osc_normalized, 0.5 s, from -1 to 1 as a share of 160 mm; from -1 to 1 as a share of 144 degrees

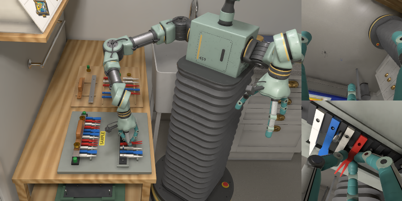R 517 -146 851, -7 18 -98, -78 -62 -6, 11, tips 0 -16 147, 9 8 145, -9 8 145. L 512 368 1259, 0 0 -100, 0 -100 0, 142, tips 0 82 147, 71 -41 147, -71 -41 147. Base. Camera 1352 494 1818, -69 -45 -57, -59 81 7

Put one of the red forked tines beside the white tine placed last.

[0.001, -0.001, -0.003, 0.000, 0.000, 0.000, 0.84, 0.000, -0.047, 0.016, 0.018, 0.021, 0.009, -0.016, 0.021, 0.008, 0.000, 0.000, 0.000, 0.000, 0.000, 0.000, -1.00, 0.000, 0.000, 0.000, 0.000, 0.000, 0.000, 0.000, 0.000, 0.000, 0.000, 0.000, 0.000]
